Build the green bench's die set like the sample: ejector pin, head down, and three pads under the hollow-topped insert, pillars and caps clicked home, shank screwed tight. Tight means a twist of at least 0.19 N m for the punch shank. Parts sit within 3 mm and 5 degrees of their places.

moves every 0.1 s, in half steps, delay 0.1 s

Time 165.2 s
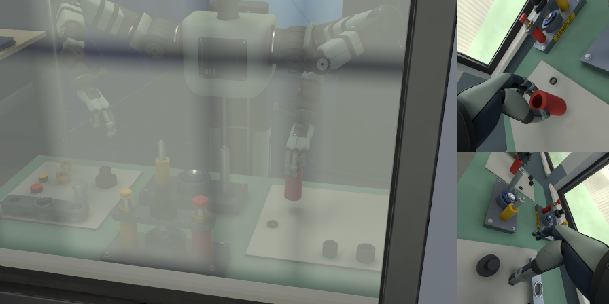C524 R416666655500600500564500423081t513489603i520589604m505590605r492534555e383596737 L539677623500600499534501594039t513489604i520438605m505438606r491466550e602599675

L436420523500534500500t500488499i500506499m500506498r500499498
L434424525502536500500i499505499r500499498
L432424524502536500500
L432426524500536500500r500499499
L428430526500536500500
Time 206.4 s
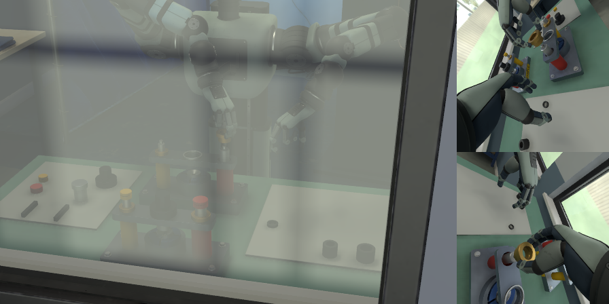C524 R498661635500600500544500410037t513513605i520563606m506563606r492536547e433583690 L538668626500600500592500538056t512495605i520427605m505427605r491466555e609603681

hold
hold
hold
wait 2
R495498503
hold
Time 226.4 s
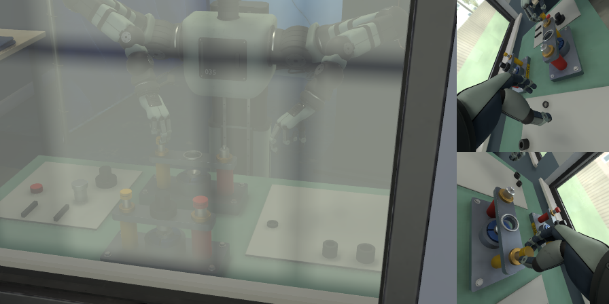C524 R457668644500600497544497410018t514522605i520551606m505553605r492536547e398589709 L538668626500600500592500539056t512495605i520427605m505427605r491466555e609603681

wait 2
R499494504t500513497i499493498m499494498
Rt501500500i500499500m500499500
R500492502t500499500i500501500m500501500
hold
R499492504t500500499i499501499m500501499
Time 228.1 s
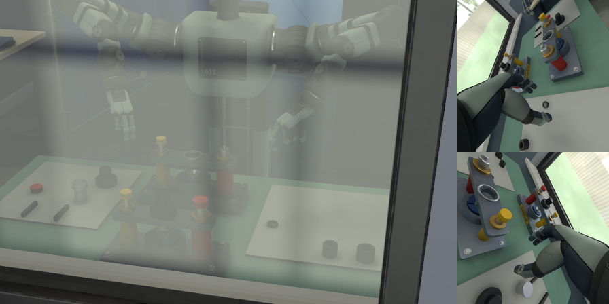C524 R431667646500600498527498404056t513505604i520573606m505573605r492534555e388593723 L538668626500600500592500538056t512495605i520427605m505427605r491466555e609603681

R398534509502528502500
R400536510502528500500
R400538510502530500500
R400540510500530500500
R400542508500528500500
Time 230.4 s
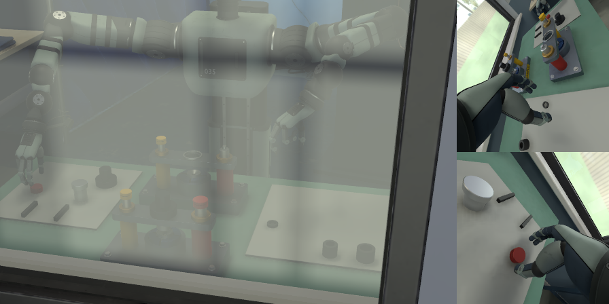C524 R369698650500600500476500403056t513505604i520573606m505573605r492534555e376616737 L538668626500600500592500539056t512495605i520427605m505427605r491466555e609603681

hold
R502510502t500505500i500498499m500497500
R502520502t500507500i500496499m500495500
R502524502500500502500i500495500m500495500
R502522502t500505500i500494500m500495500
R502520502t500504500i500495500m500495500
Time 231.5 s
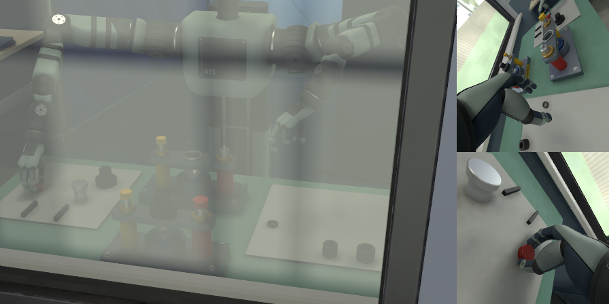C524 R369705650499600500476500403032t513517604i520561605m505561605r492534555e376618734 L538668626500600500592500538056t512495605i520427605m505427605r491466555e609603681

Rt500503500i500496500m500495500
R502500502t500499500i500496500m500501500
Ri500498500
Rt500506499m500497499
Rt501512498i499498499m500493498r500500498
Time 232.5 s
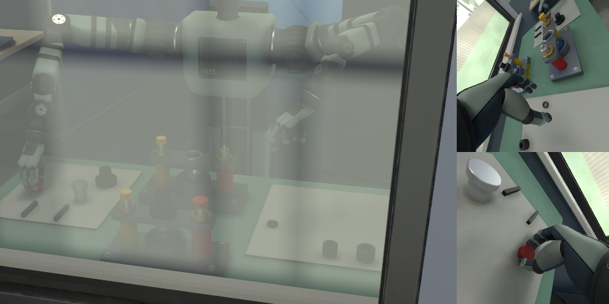C524 R369704650499600500476500403027t513518604i520557605m505558605r492534553e376618734 L538668626500600500592500539056t512495605i520427605m505427605r491466555e609603681

R545442496500492500500
R568436494500490500500m500495499r500500498e503480507
R584434492500488500500
R593438489500486500500r500500498
R597440488500484500500t500510498i500495499m500494498r500501498
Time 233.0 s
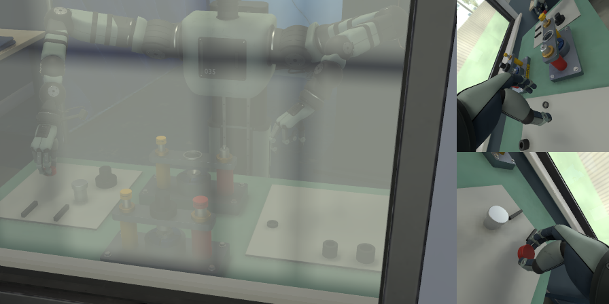C524 R385688648499600499485499401027t513518604i520558605m505559605r492534550e377611736 L538668627500600500592500539056t512495605i520427605m505427605r491466555e609603681

R598444490500482500500t500512498m500493498
R598448490500482500500r500501499
R600450490500482498500t501513497i499494499m500492498r500501499
R601452488500480498500
R603454489500480500500r500501499
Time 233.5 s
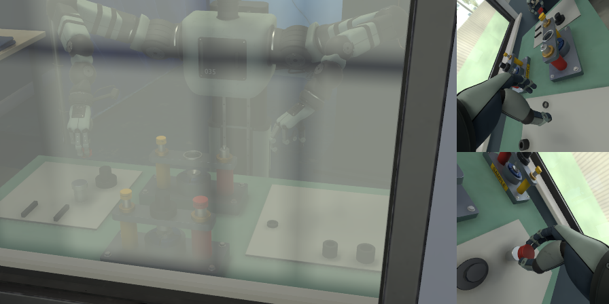C524 R412674645500600499501499400026t513519604i520557605m505558606r492535547e384598727 L538668626500600500592500539056t512495605i520427605m505427605r491466555e609603681

R603454489500480500500e539458455
R603456489500480500500e541462455
R602460491500480498500
R602462491500480498500
R605462489500482500500
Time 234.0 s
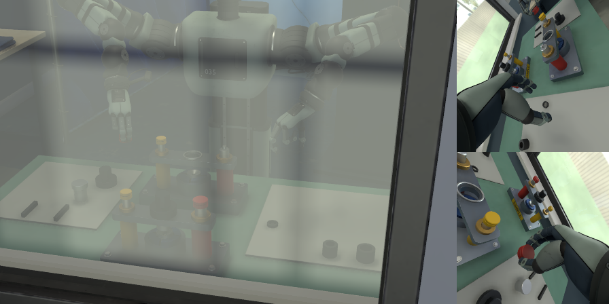C524 R437664642500600500518500402026t513519604i520557605m505558606r492536547e393589717 L538668626500600500592500539056t512495605i520427605m505427605r491466555e609603681

R605464487500482500500
R607468489500482498500
R607472489500484498500e563480455
R607476489500484498500e567486453
R607482489500486498500e571488456
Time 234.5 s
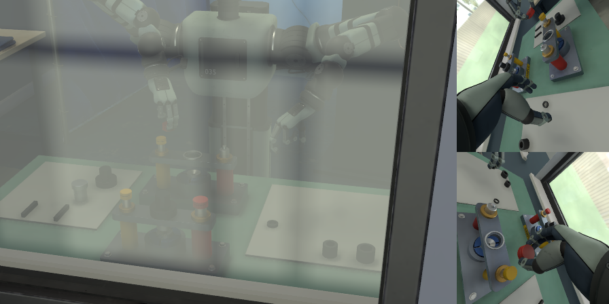C524 R466655638500600500534500406026t513519604i520557605m505558606r492536547e410580706 L538668626500600500592500539056t512495605i520427605m505427605r491466555e609603681

R607490489498486500500e575494456
R600506490498490500500
R586522492500494498500
R557536496500496498500
R531542498
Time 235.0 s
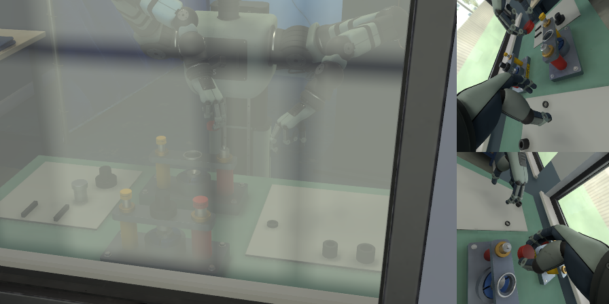C524 R495656635500600501544501410026t513519604i520557605m505558606r492536547e432580693 L539668626500600500592500539056t512495605i520427605m505427605r491466555e609603681

R510536501
R500524502
R497514504
R499508504
hold
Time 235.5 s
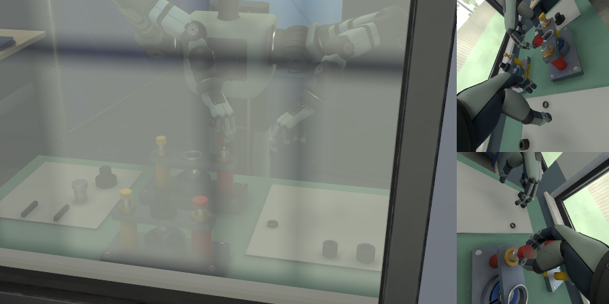C524 R497663634500600500544500410026t513519604i520557605m505558606r492536547e434582690 L538668626500600500592500538056t512495605i520427605m505427605r491466555e609603681

hold
hold
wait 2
R495498503
hold
hold
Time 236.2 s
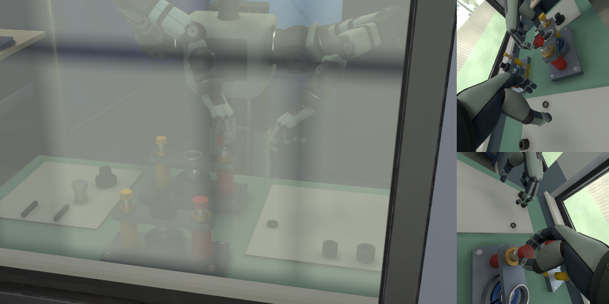C524 R497664635500600500544500410026t513519604i520557605m505558606r492536547e434583690 L538668626500600500592500539056t512495605i520427605m505427605r491466555e609603681

hold
R498500502498500502500
R499502504495500503500
R501504504494500501500
R502506502
R500508502
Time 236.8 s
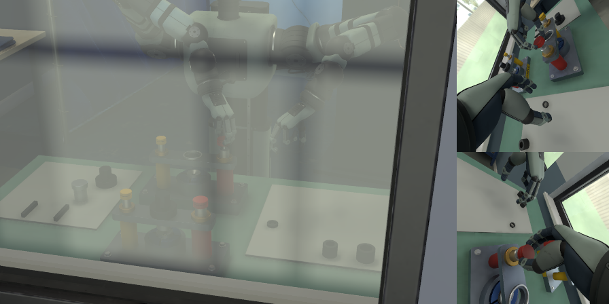C524 R498665635499600497544498410026t513519604i520557605m505558606r492536547e435583690 L538668626500600500592500539056t512495605i520427605m505427605r491466555e609603681

R498508502
R497508504
R497506504
R497504504
hold
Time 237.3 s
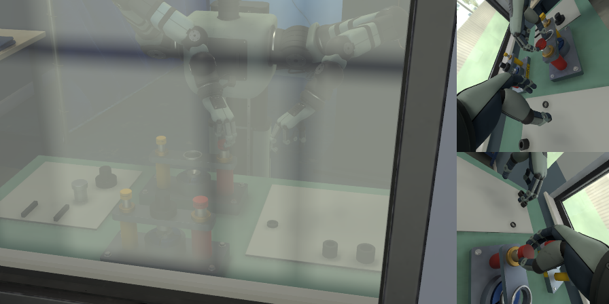C524 R498667635499600497544498410026t513519604i520557605m505558606r492536547e435583689 L538668626500600500592500539056t512495605i520427605m505427605r491466555e609603681

hold
R497504504t502516496i499493498m499490496
R497508504t502522493i499490497m499487494
R497510504t502523493i498489497
R497510504t502524493i498488497m500486495
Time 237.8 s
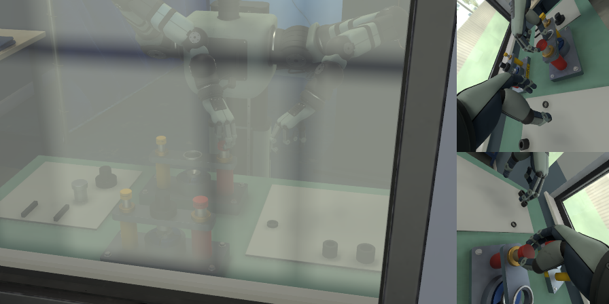C524 R498668635499600497544498410025t514519604i520557605m505557605r492536547e435584689 L538668626500600500592500539056t512495605i520427605m505427605r491466555e609603681

R497512504
R497514504
R497516504
hold
R495516503
R495514503
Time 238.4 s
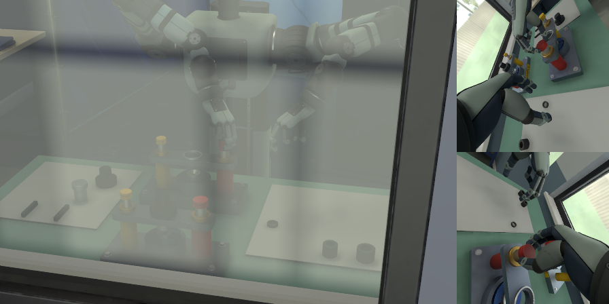C524 R498669634500600496544497410025t514519604i520557605m505557605r492536547e435584688 L538668627500600500592500539056t512495605i520427605m505427605r491466555e609603681

R495508503t501524492
R497502504
R497498504
R497494504
R497492504
hold
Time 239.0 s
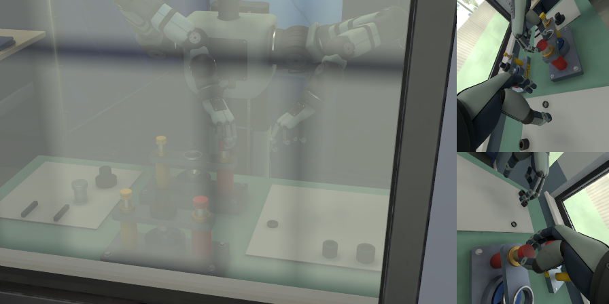C524 R498668635499600497544498410025t514520604i520557605m505558605r492536547e435584688 L538668626500600500592500538056t512495605i520427605m505427605r491466555e609603681

hold
Rt500518495i499490497m500489496
R497492504500500500500t500506499i500497499m500496499
R497490504t500499500i500501500m500501500
R497486504
R497476504i499500500
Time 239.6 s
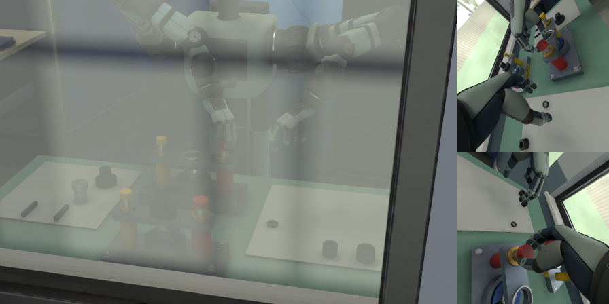C524 R498666635499600497544498410029t514518604i520559606m505559606r492536547e435583689 L538668626500600500592500539056t512495605i520427605m505427605r491466555e609603681

R493470503t500499500i500501500m500501500
R475464502500504500500t499497500i500504500m500504500r500499503e480488515
R451462503500510500500t499494500i500507500m500507500r500499504e464488523
R422472505500514500500t499492500i500509500m500509500r500500505e447490531
R400486508500518500500t499490500i500510500m500510500r500499505e437496533
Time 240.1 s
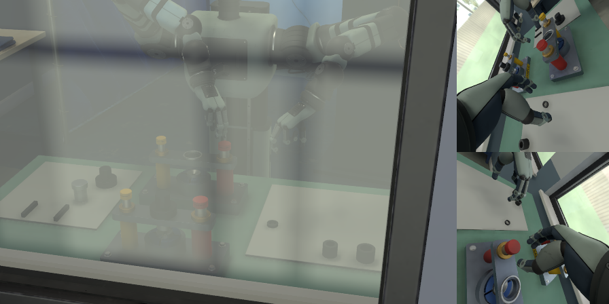C524 R488658635499600497538498408040t513513604i520565606m505566606r492535551e427579695 L539668626500600500592500538056t512495605i520427605m505427605r491466555e609603681

R390496508502520500500t500489500i500511500m500510500r500499504e433502533
R390504506502522500500t500490500i500509499m500509499r500499503
R392512507502524500500t500494500
R392516507500524500500i500503500
R392518507500526500500m500501500
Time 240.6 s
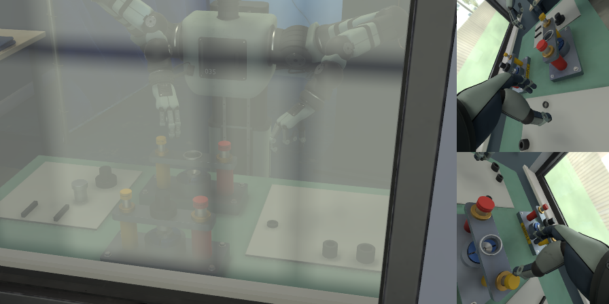C524 R459660636499600499518499402065t513501604i520578605m505578605r492534555e410581705 L538668626500600500592500539056t512495605i520427605m505427605r491466555e609603681

R392522507502526500500
R394524507502526500500
R396528507500526500500e450532527
R398532505500524500500
R398536505500524500500
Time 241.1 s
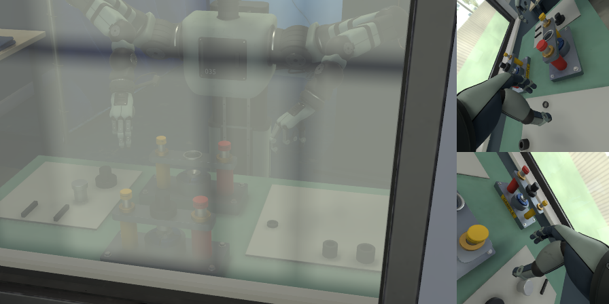C524 R433666637500600500497500400065t513500604i520578605m505578605r492534555e399586712 L538668626500600500592500539056t512495605i520427605m505427605r491466555e609603681

R400540506500522500500
R404544506500520500500
R414550506500518500500
R426554506500514500500
R447552504
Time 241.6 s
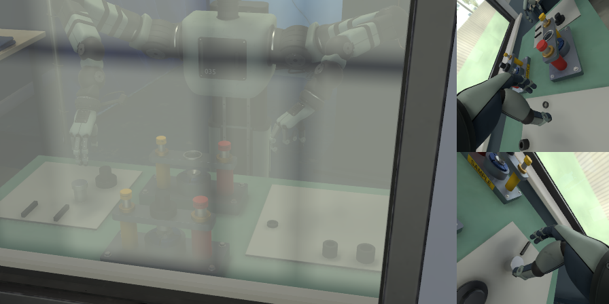C524 R406680638500600500477500403065t513500604i520578605m505578605r492534555e387598718 L538668626500600500592500539056t512495605i520427605m505427605r491466555e609603681

R467546505
R485534504500502500500e491526495
R496522501
R500514502
hold
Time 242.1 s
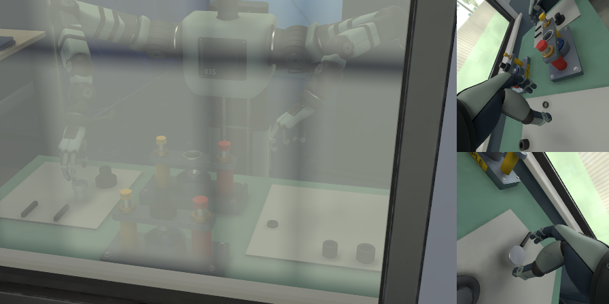C524 R401689638500600500476501403065t513500604i520578605m505578605r492534555e385603717 L538668626500600500592500539056t512495605i520427605m505427605r491466555e609603681

R502502502
hold
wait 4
R502498500
hold
R502498502
